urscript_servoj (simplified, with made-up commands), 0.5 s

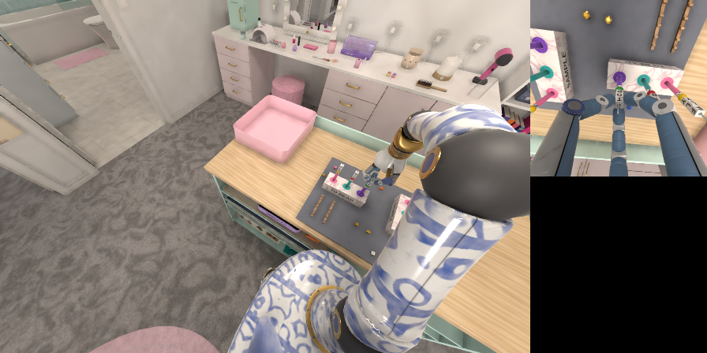R joints -24 24 -21 99 9 57 -66, 521 52 168, 3 -2 -100, 41 91 0, 14, tips 0 -14 146, 14 8 146, -12 7 146. Torso joints 504. Base. Camera -1 190 716, 47 31 -83, 55 -83 0
servoj([-0.4123, 0.4202, -0.3699, 1.7328, 0.1531, 0.9926, -1.1536])
rq_move(231)
set_thumb([0.000, -0.014, 0.146])
set_index([0.014, 0.008, 0.146])
set_middle([-0.012, 0.007, 0.146])
set_torso([0.504])
set_base([0.000, 0.000, 0.0000])

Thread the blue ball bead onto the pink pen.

rq_move(203)
set_thumb([0.000, -0.022, 0.146])
set_index([0.019, 0.011, 0.146])
set_middle([-0.019, 0.011, 0.146])
set_base([0.000, 0.000, -0.0002])
